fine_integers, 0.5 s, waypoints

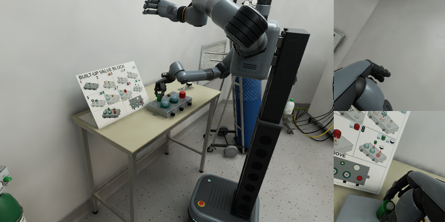R 543 2 934, 5 19 -98, 85 -53 -6, 12, tips 16 25 123, 25 62 124, 6 45 63, -14 42 56. L 494 166 1439, 74 -64 -21, -67 -67 -33, 96, tips 17 13 122, 29 -106 123, 6 -107 125, -18 -107 121. Base. Camera 31 1163 1493, 32 -82 -47, -92 -39 5
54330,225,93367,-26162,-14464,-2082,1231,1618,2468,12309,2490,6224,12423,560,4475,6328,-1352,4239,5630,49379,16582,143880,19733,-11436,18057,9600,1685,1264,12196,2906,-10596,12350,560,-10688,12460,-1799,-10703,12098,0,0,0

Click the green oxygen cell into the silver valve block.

54301,203,92136,-26169,-14464,-2074,0,2286,5298,11390,2292,3648,11238,560,4482,6326,-1341,4243,5622,49394,16576,143878,19732,-11432,18057,9600,1683,1261,12196,2905,-10594,12350,560,-10686,12460,-1800,-10704,12098,1,0,-3
